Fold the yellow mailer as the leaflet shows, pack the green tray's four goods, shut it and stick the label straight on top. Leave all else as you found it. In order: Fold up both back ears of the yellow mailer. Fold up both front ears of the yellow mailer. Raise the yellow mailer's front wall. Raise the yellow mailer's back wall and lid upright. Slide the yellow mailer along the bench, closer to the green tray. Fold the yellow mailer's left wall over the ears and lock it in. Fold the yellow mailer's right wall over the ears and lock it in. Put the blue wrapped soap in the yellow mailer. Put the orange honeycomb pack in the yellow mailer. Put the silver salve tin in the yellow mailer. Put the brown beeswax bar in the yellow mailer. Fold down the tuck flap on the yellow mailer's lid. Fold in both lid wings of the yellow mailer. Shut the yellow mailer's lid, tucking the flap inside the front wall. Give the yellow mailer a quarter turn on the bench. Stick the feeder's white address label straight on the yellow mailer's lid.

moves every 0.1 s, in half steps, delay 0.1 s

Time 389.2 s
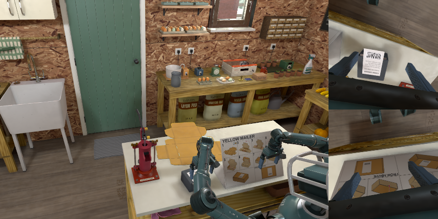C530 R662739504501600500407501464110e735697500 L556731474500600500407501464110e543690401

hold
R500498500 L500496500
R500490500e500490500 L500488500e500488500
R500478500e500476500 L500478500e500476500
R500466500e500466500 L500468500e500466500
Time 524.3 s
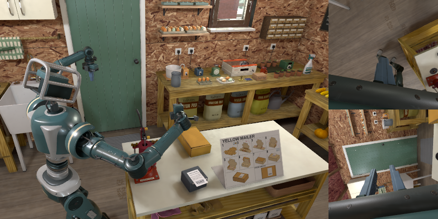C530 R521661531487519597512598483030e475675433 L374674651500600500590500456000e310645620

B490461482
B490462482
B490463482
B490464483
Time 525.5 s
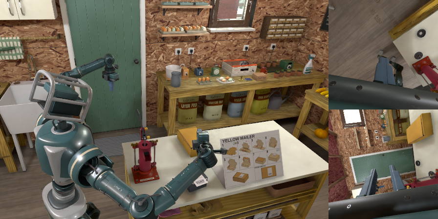C530 R546661472501519598510598481030e486675380 L417674611500600500583500444000e350645588

B496486493
B497489495
B498492496
B499495498
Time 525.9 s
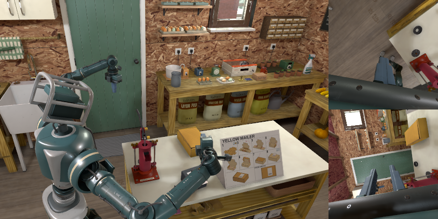C530 R548661464503519598509598481030e487675371 L422673605500600500582500443000e356645582

hold
hold
R505550503
R511600503
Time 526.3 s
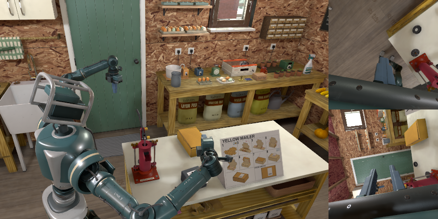C530 R549662463503518598510598481030e488675370 L423674605500600500582500443000e357645581

R516626499500502500500
R517624501
R513624502498502501500
R514622504
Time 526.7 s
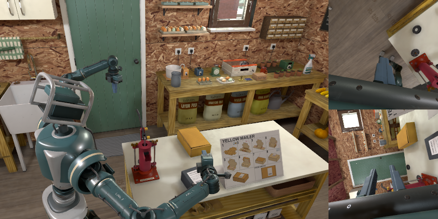C530 R552688463504518598509598482030e487678369 L423673604500600500582500443000e357645581

R515622502
R515622502
R513624502498502501500e530508533
R513614502
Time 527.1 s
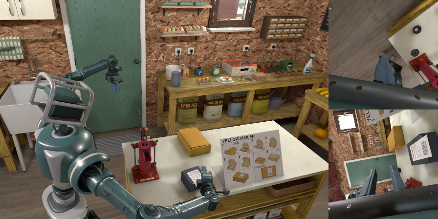C530 R555714464504518598509598481030e491680373 L423673604500600500582500443000e357645581

R509570502499502498500
R502526501
hold
hold
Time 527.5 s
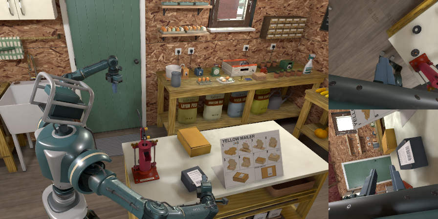C530 R557726464505518598509598481030e495682378 L423674604500600500582500443000e357645581

hold
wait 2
R499498498
hold
hold
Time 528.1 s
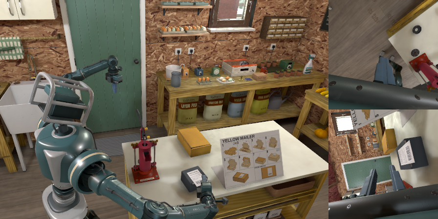C530 R556726464505519598509598481030e495682378 L423674604500600500582500443000e357645581

hold
R495544510
R489588520500498500500
R488608524
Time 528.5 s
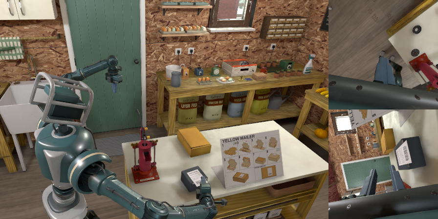C530 R556732465505519598509598481030e495683379 L423673604500600500582500443000e357645581

R489598526e523538550
R491570534
R496540543498500501496
R500524550
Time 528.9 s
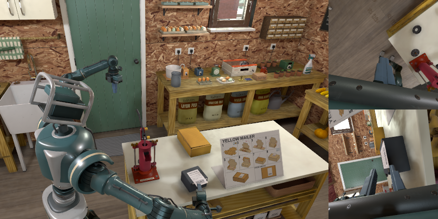C530 R554749472504518598509598481030e500691390 L423674604500600500582500443000e357645581

R502518549
R503510530500500500500
R501502510
hold
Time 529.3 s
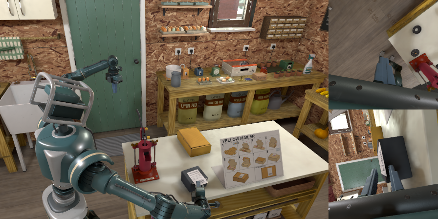C530 R554753480504519598509598481026e503694396 L423674605500600500582500443000e357645581

R499500498500500500474
R500500500
hold
hold
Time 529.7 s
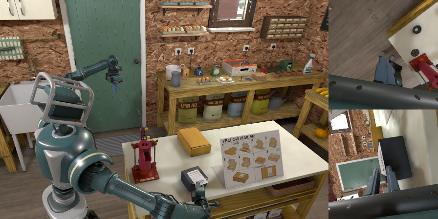C530 R554753480504519598509598481012e503694396 L423674604500600500582500443000e357645581

hold
hold
hold
hold
R499482504
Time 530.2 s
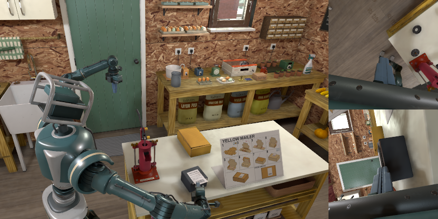C530 R554752480504518598509598482000e503694396 L423674604500600500582500443000e357645581

R496458509
R493442512
R495440512
R495426512
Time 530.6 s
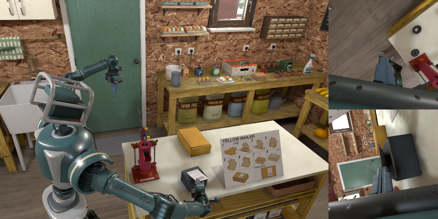C530 R553745481504519598509598481000e502690393 L423674604500600500582500443000e357645581

R494408514e489456468
R486392516502498499500e489452468
R477384521502496499500
R469380523500494500500
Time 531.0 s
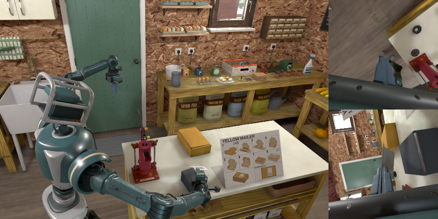C530 R552726484504519598509598481000e500681386 L423674604500600500582500443000e357645581

R462374526500492500500
R460372526500490500500
R460372526502490501500
R460374526502490501500
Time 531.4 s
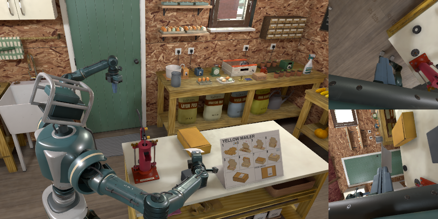C530 R544700490498519598510598481000e496674381 L423673604500600500582500443000e357645581

R458376527500490500500e497460503
R454378530500490500500e498454509
R450388535501490502500e500454515
R437410543501490502500
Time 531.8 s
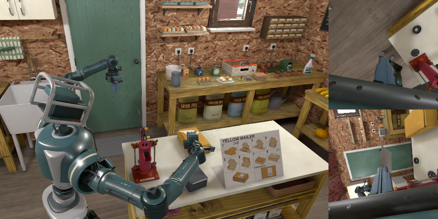C530 R535674496492519598512598482000e496666381 L423673604500600500582500443000e357645581

R423432551502490499500
R407462562502490499500
R393480570500490500500
R389494576500490500500
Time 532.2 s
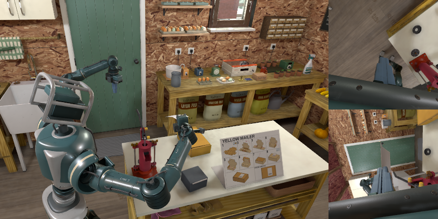C530 R519659506485519597513598483000e496658386 L423674604500600500582500443000e357645581

R387498576502490499500
R383502577500488500500e509456562
R385502577500488500500
R383500577500490500500
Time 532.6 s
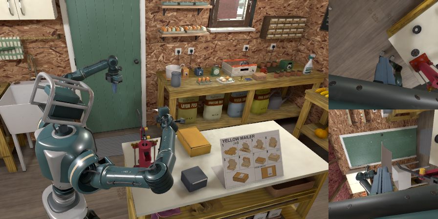C530 R495658523477519596514598484000e499650396 L423673604500600500582500443000e357645581

R383500577501490502500
R385498577500490500500
R383500579500488500500
R385500577502488499500
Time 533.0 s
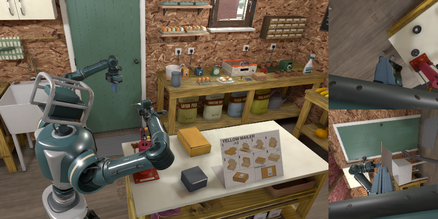C530 R470658540470519593515598485000e499641415 L423674604500600500582500443000e357645581

R385500577502490499500
R387500576500490500500
R385500577500490500500
R383500577500490500500
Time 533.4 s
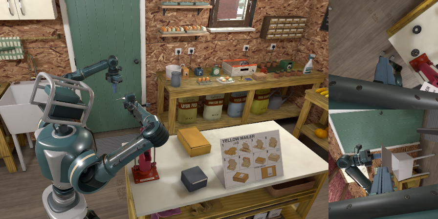C530 R446658557462519591516598486000e494634439 L423674604500600500582500443000e357645581

R385500577500490500500
R387498576502488499500
R394498572502490501500
R434498544501494502500
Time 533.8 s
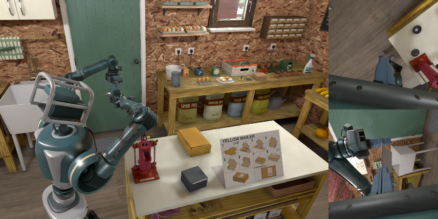C530 R421659574455519587518598488000e481632462 L423674604500600500582500443000e357645581

R477498515500498500500
hold
hold
hold
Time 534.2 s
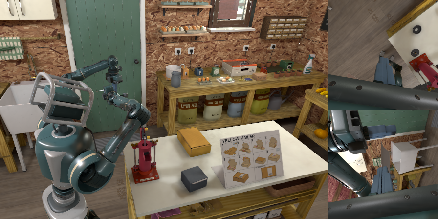C530 R412658580453519586517598488000e475633469 L423673604500600500582500443000e357645581

hold
B500501498
B499503491
B499507481
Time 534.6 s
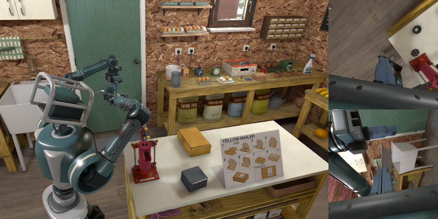C530 R412658580453519586517598488000e475633469 L423674604500600500582500442000e357645581

B499511470
B498515461
B498518452
B498521444
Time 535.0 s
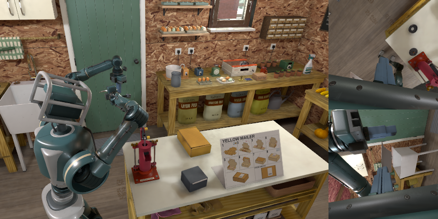C530 R419658580460519590516598487000e472633464 L432674604500600500577500436000e364645586

B498524436
B497526431
B497528425
B497529421
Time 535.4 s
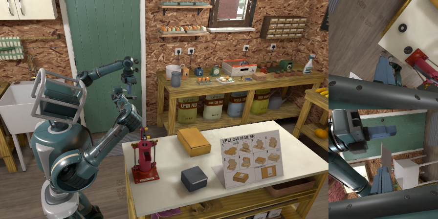C530 R434658579477519596514598484000e465633456 L450674600500600500564500423000e381645595

B498530419
B498531418
B498531418
B497530420
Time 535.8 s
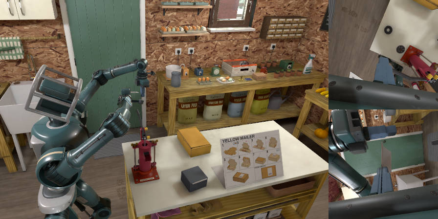C530 R452658574500519598510598482000e453633446 L473674590500600500544500410000e404645602

B497528423
B498527426
B498525433
B498523439
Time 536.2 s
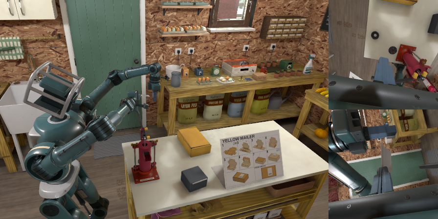C530 R468658564523519596505598480000e440633440 L493673575500600500522500402000e428645603

B498520446
B498517454
B498514464
B498510473
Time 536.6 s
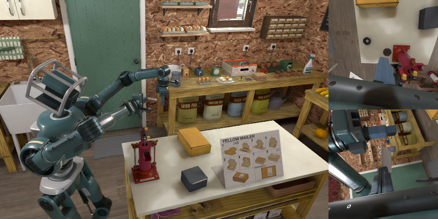C530 R478658556538519591502598479000e430633438 L504674563500600500506500400000e445645600

B499506483
B500503492
B498502496
B494503493
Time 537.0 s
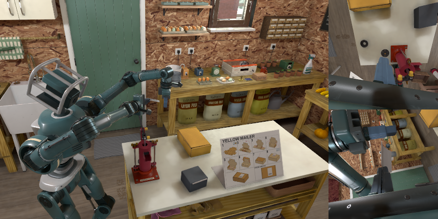C530 R481658552543519588501598479000e426633437 L508673558500600500500500400000e451645599

B490506487
B486509480
B482511475
B478514470
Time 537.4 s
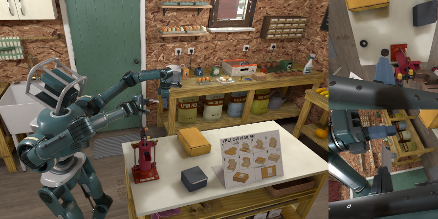C530 R480658551547519587500598479000e421633438 L506673556500600500496500400000e451645599

B474517464
B470519458
B467521454
B464524449
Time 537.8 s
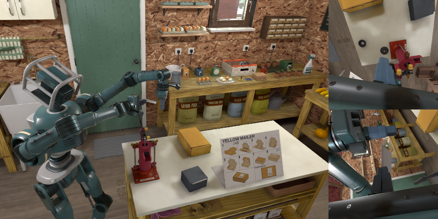C530 R476658549555519581498598479000e405633443 L503674551500600500486500401000e452645599

B461527444
B458529440
B456530436
B453532432
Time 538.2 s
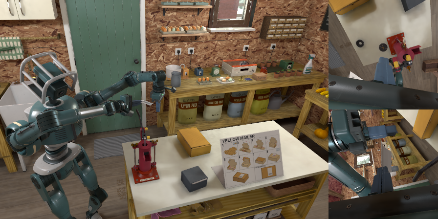C530 R469658546568519571494598480000e382633453 L496674543500600500470500405000e454645599

B450534429
B448536426
B446538422
B445538420
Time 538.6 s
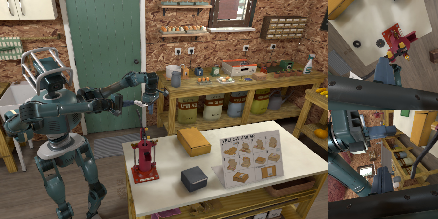C530 R459658544581518555490598482000e355633471 L485674535500600500451500413000e455645599

B443540418
B442541415
B441542415
B441542414
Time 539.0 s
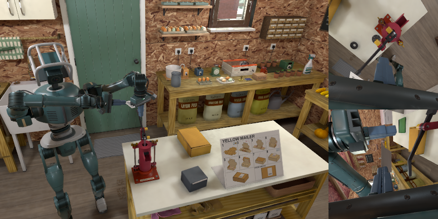C530 R448658544592518534486598485000e329633498 L470673530500600500431500428000e458645598

B440542414
B440543413
B439543412
B440543413
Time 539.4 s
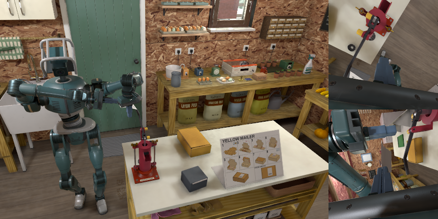C530 R436658547598518509483598489000e309633534 L454674528500600500415500448000e460645597

B440542413
B442541415
B443540417
B444540420
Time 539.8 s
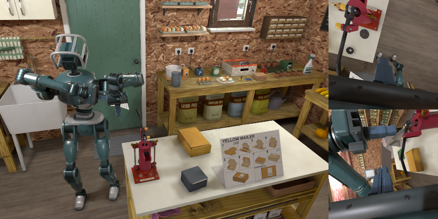C530 R426658553597518484480598493000e300633573 L438673530500600500404500471000e461645596

B445539421
B447537423
B450535427
B451533430
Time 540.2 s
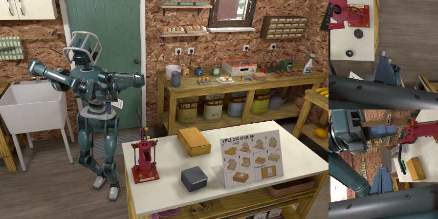C530 R418658561590519462479598498000e300633610 L425673535500600500400500495000e463645594

B454531434
B457529438
B459528442
B462525446
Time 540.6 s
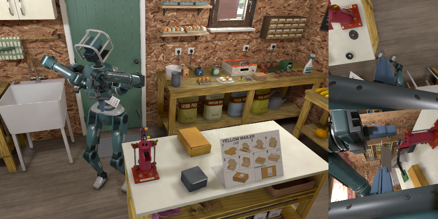C530 R413658569581518444479598502000e307633640 L414673542500600500401500515000e463645592

B465523451
B468521455
B472518461
B476515467
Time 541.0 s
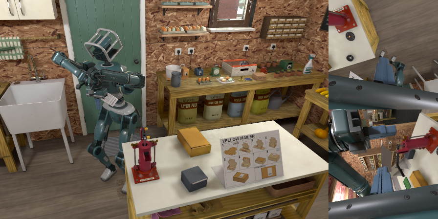C530 R410658575572519433480598506000e316633661 L408673549500600500404500529000e464645591

B480512472
B484510477
B488508482
B491505488
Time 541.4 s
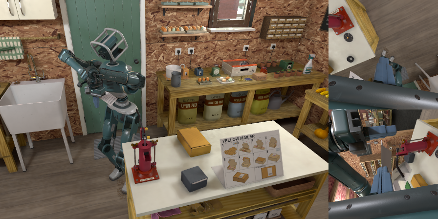C530 R409658579565519427480598507000e323633673 L404673553500600500407500538000e464645590

B496502494
hold
hold
hold
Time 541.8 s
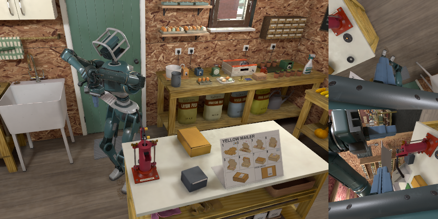C530 R409658580564519425481598508000e325633676 L403673554500600500408500540000e463645590

hold
hold
hold
hold
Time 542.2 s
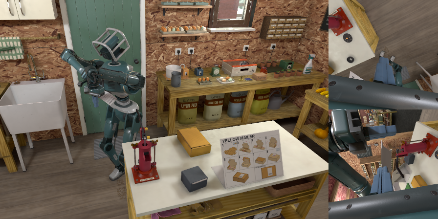C530 R409658580564519425481598508000e325633676 L403674554500600500408500540000e463645590

B500501501
B499504505
B498509511
B497513517
B496517522
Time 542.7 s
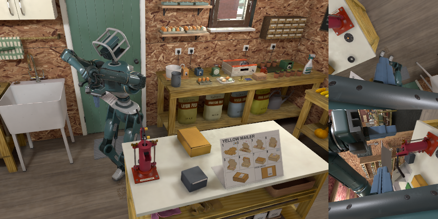C530 R411658579565518426481598507000e327633674 L407673553500600500408500538000e467645590

B495521526
B495525531
B494528535
B493531539
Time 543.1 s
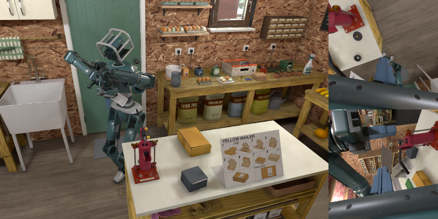C530 R429658576570518431480598506000e337633664 L426673549500600500405500531000e483645590

B492533541
B491535544
B491536546
B491537547
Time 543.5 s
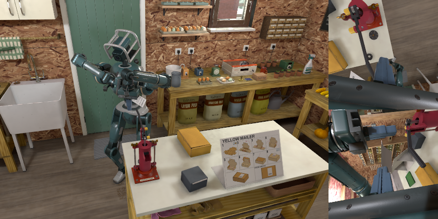C530 R458658573578519440479598504000e356633649 L458674546500600500402500519000e510645594

B491538548
B490539549
B491538548
B491537547
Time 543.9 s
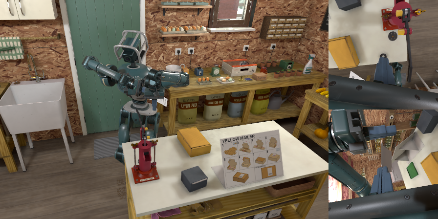C530 R491658575586519452479598501000e379633636 L496674548500600500400500505000e539645603

B491535545
B492534543
B493531539
B493529536
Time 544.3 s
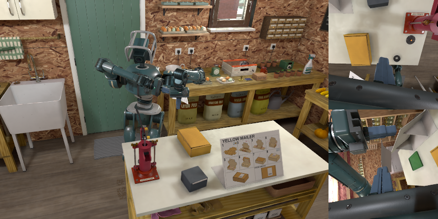C530 R523658581591519464479598498000e403633626 L530674555500600500400500492000e566645615

B494526532
B495522528
B496518524
B497515519
